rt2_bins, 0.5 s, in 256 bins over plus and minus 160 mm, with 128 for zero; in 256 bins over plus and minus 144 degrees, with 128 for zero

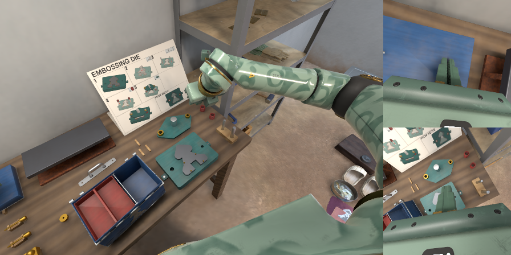R 508 -199 1086, 50 3 -87, 6 -100 0, 0. L 553 550 878, 53 21 -82, 36 -93 -1, 4. Base. Camera 101 -26 1499, 58 -21 -78, -34 -94 0

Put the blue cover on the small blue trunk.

0 128 128 128 128 128 128 255 128 129 174 128 128 128 255 128 128 128
